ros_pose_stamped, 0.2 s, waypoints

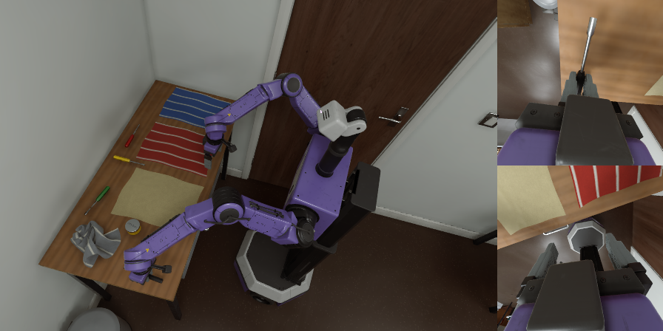R 489 10 317, 0 0 -100, 0 -100 0, 94. L 515 525 187, 0 1 -100, 6 -100 -1, 17. Base. Camera 211 710 1365, 10 -57 -82, -92 -36 14
right_pose: {position: {x: 0.4893, y: 0.0097, z: 0.3165}, orientation: {x: 1.000, y: -0.001, z: 0.000, w: 0.000}}
right_gripper: {position: 0.0940}
left_pose: {position: {x: 0.5152, y: 0.5247, z: 0.1872}, orientation: {x: -1.000, y: -0.031, z: -0.001, w: 0.003}}
left_gripper: {position: 0.0167}
base: {forward: 0.0000, left: 0.0000, turn_left: 0.000}

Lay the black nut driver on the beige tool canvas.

right_pose: {position: {x: 0.4892, y: 0.0097, z: 0.3165}, orientation: {x: 1.000, y: -0.001, z: 0.000, w: 0.000}}
left_pose: {position: {x: 0.5065, y: 0.5076, z: 0.2139}, orientation: {x: -0.999, y: 0.051, z: -0.001, w: 0.001}}
left_gripper: {position: 0.0108}
